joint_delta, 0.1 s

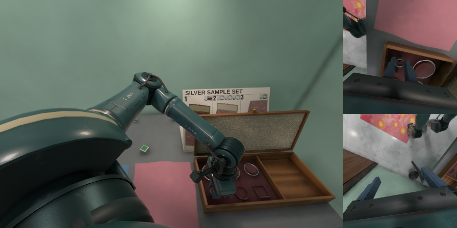R joints 30 109 -6 126 -62 99 -147, 276 -378 345, 0 0 -100, 0 100 0, 110. L joints 83 40 -108 120 -106 73 44, 349 132 64, -1 0 -100, 62 78 -1, 23. Torso joints 426. Base. Head 47 37. Camera 88 64 568, 54 59 -60, 74 -68 0

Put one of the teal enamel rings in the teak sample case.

L484496492490482489501492 B500500500 E499500
